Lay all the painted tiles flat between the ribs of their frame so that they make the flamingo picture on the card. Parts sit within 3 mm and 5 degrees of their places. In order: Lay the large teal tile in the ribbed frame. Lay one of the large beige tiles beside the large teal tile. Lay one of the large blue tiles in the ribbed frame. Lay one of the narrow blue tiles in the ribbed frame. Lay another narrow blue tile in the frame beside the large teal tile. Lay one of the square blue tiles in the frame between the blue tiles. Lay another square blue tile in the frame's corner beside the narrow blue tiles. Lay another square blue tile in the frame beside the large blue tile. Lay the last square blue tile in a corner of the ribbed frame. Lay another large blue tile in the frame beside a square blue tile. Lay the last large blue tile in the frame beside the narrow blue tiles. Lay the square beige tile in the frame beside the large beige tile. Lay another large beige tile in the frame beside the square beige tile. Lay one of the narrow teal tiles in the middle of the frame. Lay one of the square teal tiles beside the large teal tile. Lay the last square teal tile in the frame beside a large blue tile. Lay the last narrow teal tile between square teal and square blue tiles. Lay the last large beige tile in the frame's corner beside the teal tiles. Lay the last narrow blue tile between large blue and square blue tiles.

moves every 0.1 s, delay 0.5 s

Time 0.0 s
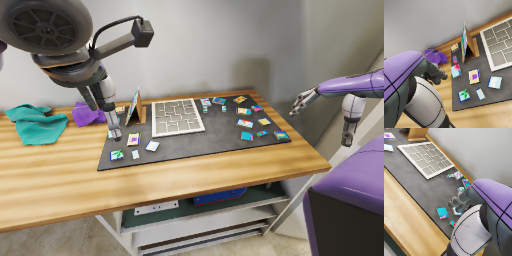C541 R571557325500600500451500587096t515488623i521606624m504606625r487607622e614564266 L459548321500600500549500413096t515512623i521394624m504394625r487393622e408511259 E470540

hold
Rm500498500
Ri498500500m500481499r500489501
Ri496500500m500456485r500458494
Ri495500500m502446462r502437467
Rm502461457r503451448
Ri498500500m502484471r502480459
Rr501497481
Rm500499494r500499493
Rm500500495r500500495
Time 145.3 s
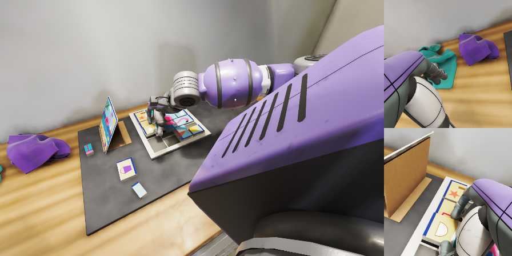C540 R466590363470594486450497586024t516520606i516574607m507544564r490542557e568536339 L424548286500600500587500450096t515512623i521394624m504394625r487393622e409531215 E439540

hold
hold
hold
hold
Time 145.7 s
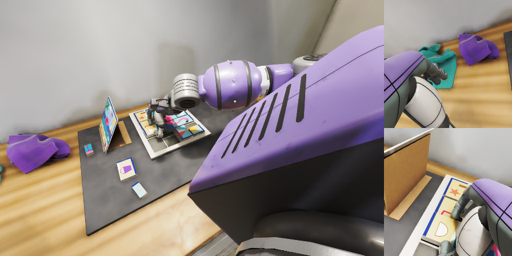C540 R466592363470594486450497586024t516520606i516574607m507544564r490542557e568536340 L424548286500600500587500450096t515512623i521394624m504394625r487393622e409531215 E439540

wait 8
R499500500t500502500i500498500
Rt500499500i500499500
R500500500i500501500
Rt499498500i500502500
Rt499496501i499504500m500500504r500499503
Rt500496501m500500506r500499505
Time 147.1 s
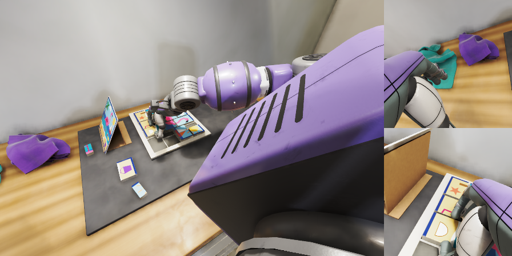C540 R466593363470594486450497587024t516520606i516574607m507544564r490542557e568536340 L424548286500600500587500450096t515512623i521394624m504394625r487393622e409531215 E439540

Ri500502500m500500506r500499506
Ri500501500m500500505r500499505
Rm500500504r500500504
hold
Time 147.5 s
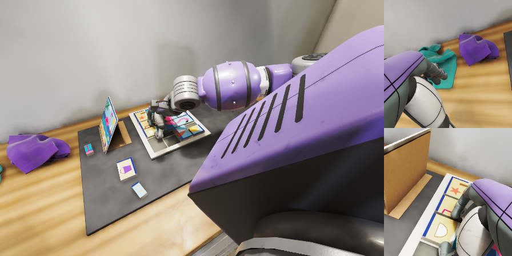C540 R466593363470594486450497586026t516519606i516575607m507544565r490542557e567536340 L424548286500600500587500450096t515512623i521394624m504394625r487393622e409531215 E439540

R500499500
R501498500
R500494499
R498489498
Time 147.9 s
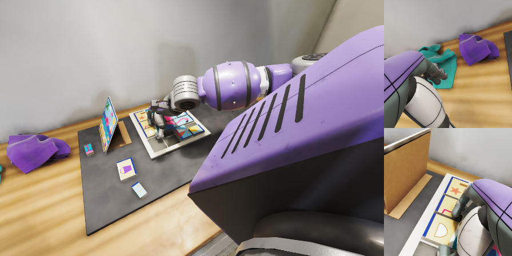C540 R466593363470594486450497586031t516515607i516578607m507544572r490540564e567536340 L424548286500600500587500450096t515512623i521394624m504394625r487393622e409531215 E439540

R492482496501499500500
R485473494501499499500
R476465491501499497500
R467458487502498497500
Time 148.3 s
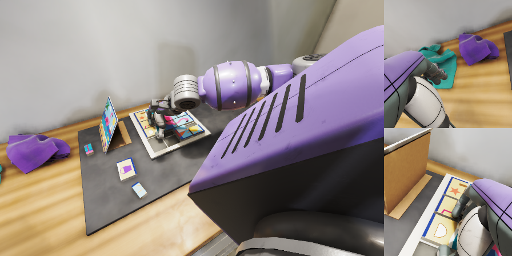C540 R466592363470594486450497586031t516515607i516578607m507544574r490541566e568536340 L424548286500600500587500450096t515512623i521394624m504394625r487393622e409531215 E439540

R460459484503498496500e457463514
R456466482503498496500
R453486480502497496500
R450502480503497496500
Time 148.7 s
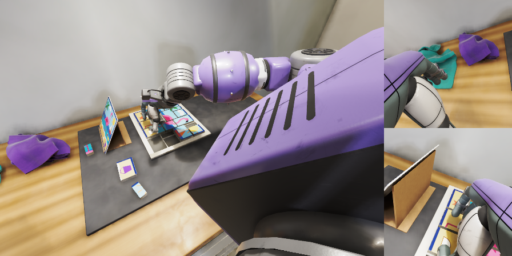C540 R460581360472595486449497586031t516515607i516578607m507544574r490541566e562531342 L424548286500600500587500450096t515512623i521394624m504394625r487393622e408531215 E439540

R452521480503498496500
R456535482503498497500
R464541485502498497500
R472540489502498498500
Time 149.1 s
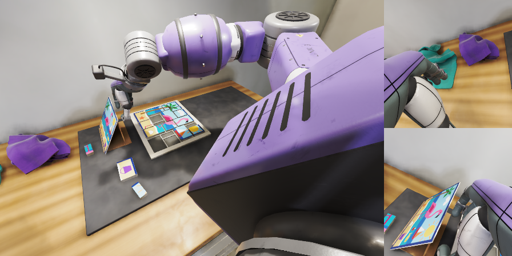C540 R445568354477597489446497584031t516515607i516578607m507544574r490541566e548519347 L424549286500600500587500450096t515512623i521394624m504394625r487393622e409531215 E439540

R481534493
R490525496
R496516499500500500500
R499511500
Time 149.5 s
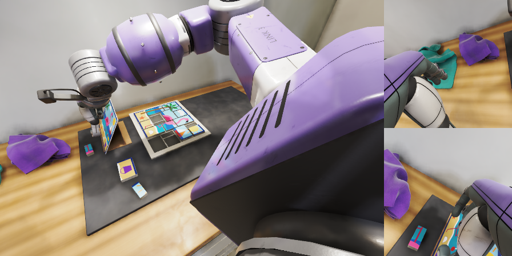C540 R425578346484598492443497582031t516515607i516578607m507544574r490541566e521510346 L424549286500600500587500450096t515512623i521394624m504394625r487393622e409531215 E439540

R500507500
R500504500
hold
hold
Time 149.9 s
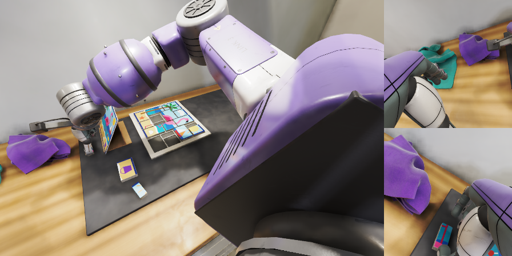C540 R418592343486599493442497581031t516515607i516578607m507544574r490541566e506515344 L424549286500600500587500450096t515512623i521394624m504394625r487393622e409531215 E439540

hold
R500502501
R500504501
R500505500
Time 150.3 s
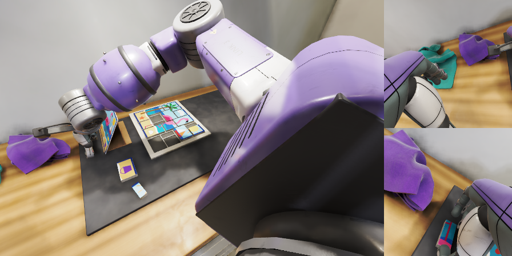C540 R417594343486599493442497581031t516515607i516578607m507544574r490541566e506516344 L424549286500600500587500450096t515512623i521394624m504394625r487393622e409531215 E439540

R500505500
hold
R500502500
hold
hold
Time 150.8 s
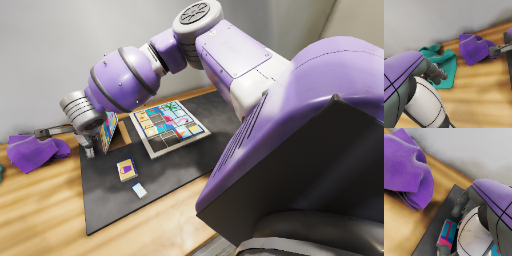C540 R417595344486599493442497581031t516515607i516578607m507544574r490541566e506516344 L424549286500600500587500450096t515512623i521394624m504394625r487393622e409531215 E439540

hold
Rt501505499i501495500
Rt501511499i501489500
Rt500502500i500499500
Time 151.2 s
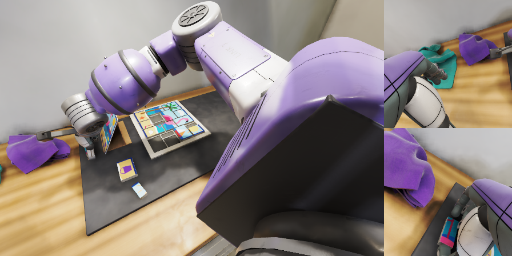C540 R417596344486599493442497581031t516515607i516578607m507544574r490541566e505517344 L424549286500600500587500450096t515512623i521394624m504394625r487393622e409531215 E439540

Rt500503499i500497499m500500497r500500497
hold
R500500500t500503499m500500497r500500497
R500498500m500500497r500500497
R500495500t500504499m500500497
R501489500500499500500i501495499m500500497r500500497
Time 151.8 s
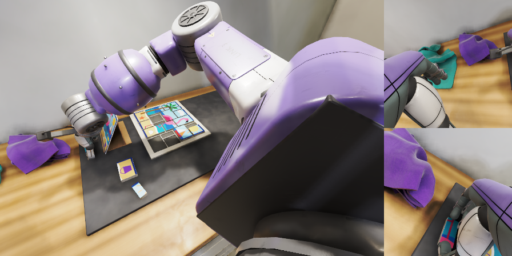C540 R417596344485599493442497581024t516520607i516574608m507544574r490541566e505517344 L424549286500600500587500450096t515512623i521394624m504394625r487393622e408531215 E439540

R503482501500498500500m500500497r500500497e510494502
R507472504500495500500e519492504
R512463507500490500500m500501498r500501498
R519456512500484500500
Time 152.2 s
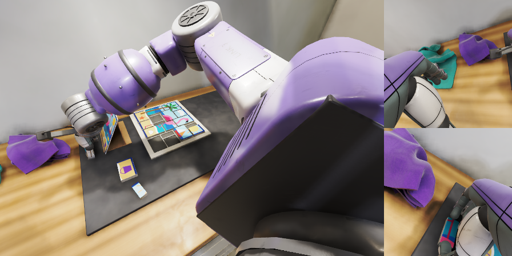C540 R417596344486599493442497581024t516520607i516574607m507544570r490541562e505517344 L424549286500600500587500450096t515512623i521394624m504394625r487393622e409531215 E439540

R526452516499478500500
R532459520499474500500
R535468523499471500500
R537479524499470500500
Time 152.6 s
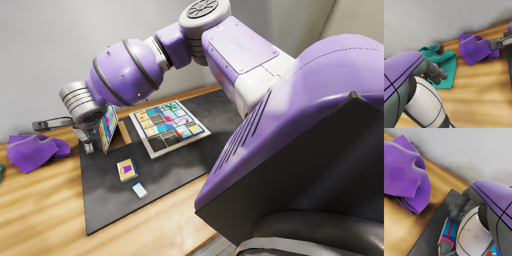C540 R419588344486599493439497579024t516520607i517574608m507544566r490541558e510514345 L424549286500600500587500450096t515512623i521394624m504394625r487393622e409531215 E439540

R537491523499469500500
R538501524499468500500
R539512525499467500500
R541523526499465500500
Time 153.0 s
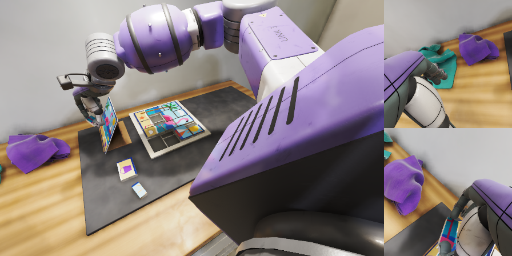C540 R430570350488599489418497558024t517520607i517573608m507545565r490542557e530510347 L424548286500600500587500450096t515512623i521394624m504394625r487393622e409531215 E439540

R540534525499466500500
R536542523500468500500
R529540519500474500500
R521533514500481499500
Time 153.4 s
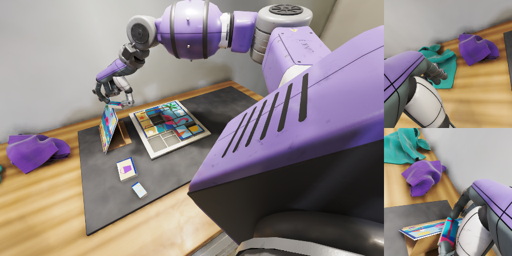C540 R448565362495598483401497510024t517520607i517573608m507545565r490542557e546519347 L424548286500600500587500450096t515512623i521394624m504394625r487393622e409531215 E439540

R513524509500488499500
R506515504501494500500
R503508501
R501505500
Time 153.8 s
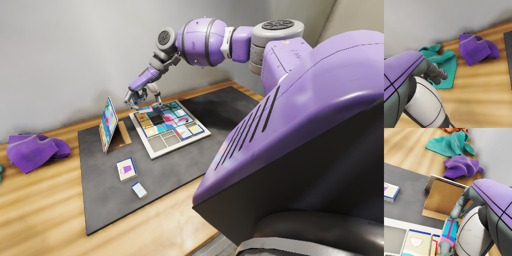C540 R465580372504598481407497464024t517520607i517573608m507545565r490542557e541524348 L424548286500600500587500450096t515512623i521394624m504394625r487393622e409531215 E439540

R500504500500500499500
hold
hold
hold
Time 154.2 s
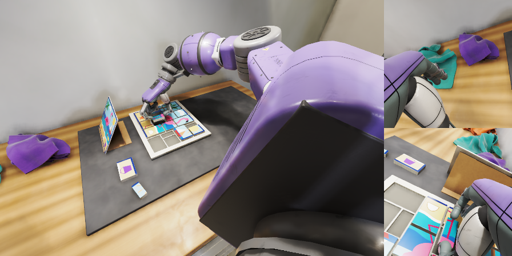C540 R470589375507598482413497450024t517520607i517573608m507545565r490542557e537526349 L424548286500600500587500450096t515512623i521394624m504394625r487393622e409531215 E439540

hold
R500502501500501500500
R500504501
R500505500500501500500
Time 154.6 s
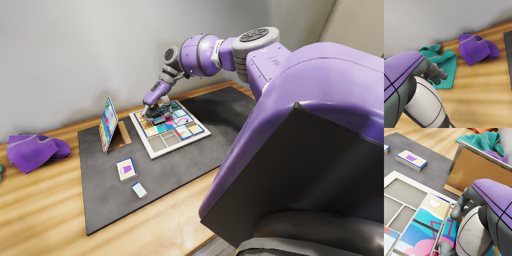C540 R470590375508598482413498450024t517520607i517573608m507545565r490542557e536527349 L424548286500600500587500450096t515512623i521394624m504394625r487393622e409531215 E439540

R500505500
R500504500
R500503500
hold
hold
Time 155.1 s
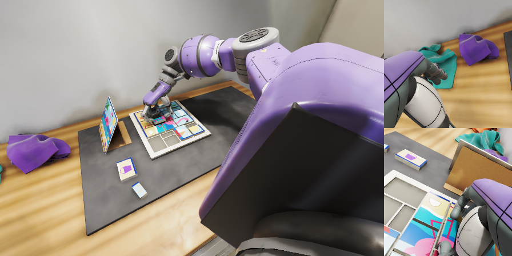C540 R470591375507598482413498451024t517520607i517573608m507545565r490542557e536527349 L424548286500600500587500450096t515512623i521394624m504394625r487393622e409531215 E439540

R500500500
hold
hold
Rt500502500i500498499
